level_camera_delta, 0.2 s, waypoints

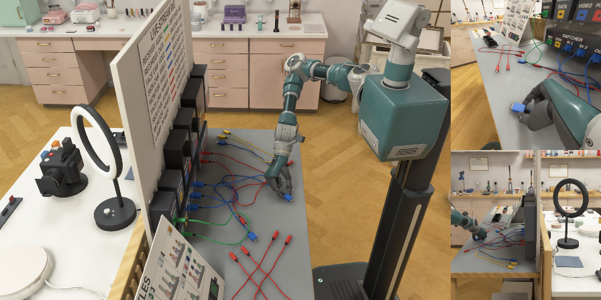R 184 955 1058, 34 80 -49, -82 1 -57, 7, tips 16 31 124, 15 62 125, 7 45 63, -10 42 57, -22 41 51. Base. Camera 972, -2 58 81, 100 3 0

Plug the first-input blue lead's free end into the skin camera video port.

R500485499500500500493t501509498i501490497m500500500r500500500l500501499
